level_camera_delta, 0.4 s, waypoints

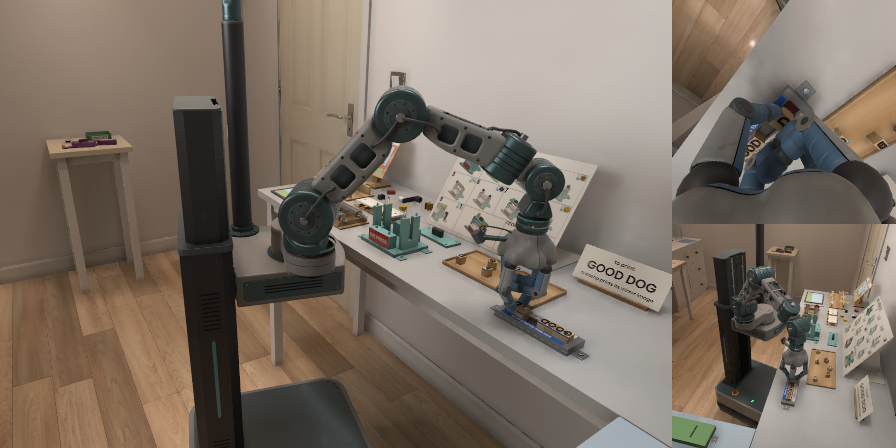R 388 486 846, 0 100 0, 84 0 54, 18, tips 0 -18 157, -23 0 94, 0 19 158, 16 0 122. Base. Camera 528, 1 36 93, 100 -2 0

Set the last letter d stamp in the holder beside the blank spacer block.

R503504501500500500486t500505498i499500504m500491496r508500484 B500500500
